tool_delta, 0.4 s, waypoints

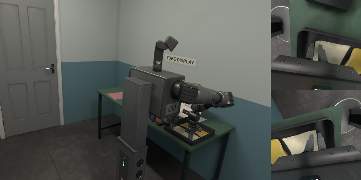R 515 814 1354, 0 100 0, -80 0 -60, 15. L 390 814 1522, 0 100 0, 80 0 59, 15. Base. Camera 1636, 2 30 95, 100 -7 0

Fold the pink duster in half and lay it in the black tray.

R498499402499500500500 L503500403500500500500 B500500500
